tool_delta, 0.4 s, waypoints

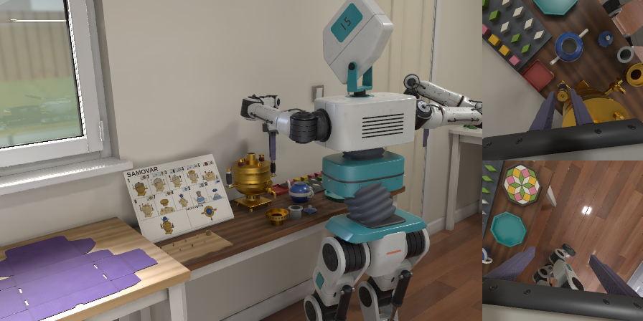R 701 432 1866, 0 100 0, 80 0 -61, 128. L 129 516 2039, 0 100 0, 5 0 -100, 34. Base. Camera 730, -1 25 97, 100 4 0

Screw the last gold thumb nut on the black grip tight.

R500500500 L500500500500500416500 B500500500
